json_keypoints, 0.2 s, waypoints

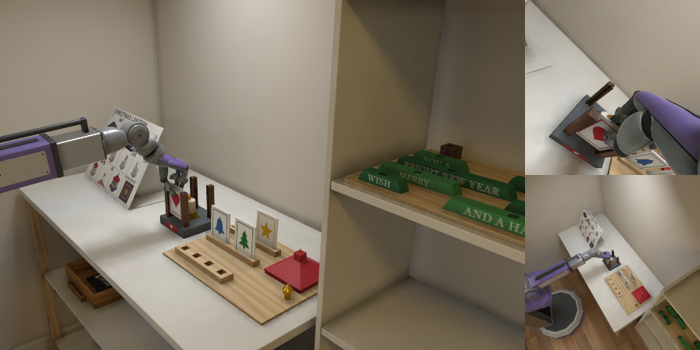R 726 151 928, 5 -10 -99, 97 24 2, 0, tips 15 39 122, 23 52 120, 7 53 123, -8 29 63, -17 31 56. Base. Camera 371 -1199 1494, 41 84 -35, 90 -43 1
{"arm": {"points": [720.1, 162.9, 1046.9, 716.3, 148.9, 927.3, 735.7, 153.6, 927.8], "thumb": [14.8, 38.7, 121.8], "index": [22.7, 52.5, 120.5], "middle": [7.2, 52.7, 123.0], "ring": [-7.5, 28.7, 63.2], "little": [-17.2, 31.0, 55.9]}, "base": [0.0, 0.0, 0.000]}

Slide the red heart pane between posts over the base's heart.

{"arm": {"points": [719.4, 163.5, 1034.8, 715.5, 149.5, 915.2, 735.4, 154.3, 915.7], "thumb": [17.1, 56.8, 113.7], "index": [21.5, 46.5, 118.5], "middle": [5.6, 43.5, 118.0], "ring": [-7.7, 29.0, 62.2], "little": [-16.8, 31.0, 56.6]}, "base": [0.0, 0.2, 0.000]}
